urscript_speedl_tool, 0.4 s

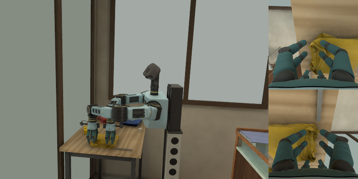R -143 596 1379, 0 100 0, -9 0 -100, 33, tips 19 -25 131, 19 25 131, -19 25 131, -19 -24 131. L -272 596 1389, 0 100 0, 9 0 100, 34, tips 18 25 131, 19 -25 131, -19 -25 131, -19 25 131. Base. Camera 1450, 1 16 99, 100 -4 0

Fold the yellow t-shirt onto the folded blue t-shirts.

speedl(in_tool([-0.025, -0.031, -0.001, 0.00, 0.00, 0.11]), a=5) # right
rq_move(178) # right
set_thumb([0.000, 0.000, 0.000]) # right
set_index([0.000, 0.000, 0.000]) # right
set_middle([0.000, 0.000, 0.000]) # right
set_ring([0.000, 0.000, 0.000]) # right
speedl(in_tool([0.027, 0.048, 0.001, 0.00, 0.01, 0.11]), a=5) # left
rq_move(178) # left
set_thumb([0.000, 0.000, 0.000]) # left
set_index([0.000, 0.000, 0.000]) # left
set_middle([0.000, 0.000, 0.000]) # left
set_ring([0.000, 0.000, 0.000]) # left
set_base([0.000, -0.011, 0.126])
